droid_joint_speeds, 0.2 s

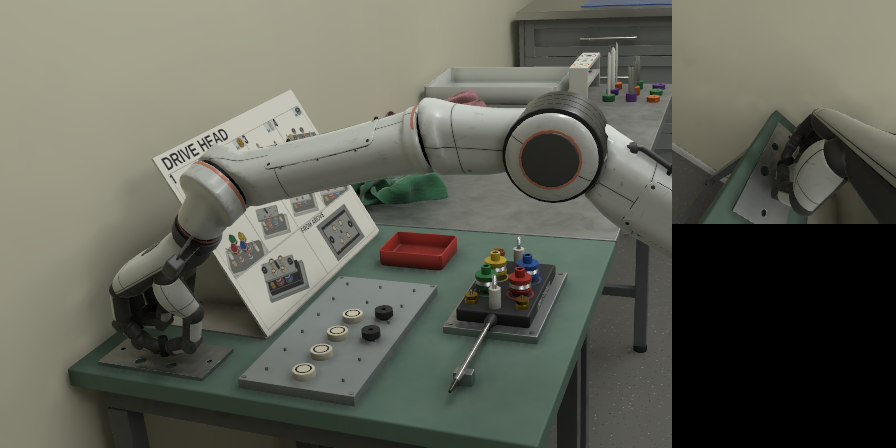R joints 13 50 53 -23 47 -6, 874 -208 7, -3 -11 -99, 96 -28 0, 0, tips 24 50 154, 26 80 156, 9 62 102, -14 57 90, -30 56 81. Torso joints 357. Base. Camera 444 875 599, 15 -93 -35, -99 -12 -9

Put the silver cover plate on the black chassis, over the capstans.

[0.00, -0.01, 0.00, 0.00, 0.02, -0.01, 1.00, 0.000, 0.000, 0.000, -0.004, -0.006, 0.001, 0.000, 0.001, -0.017, 0.000, -0.001, -0.016, 0.003, 0.005, -0.016, 0.000, 0.000, 0.000, 0.00]
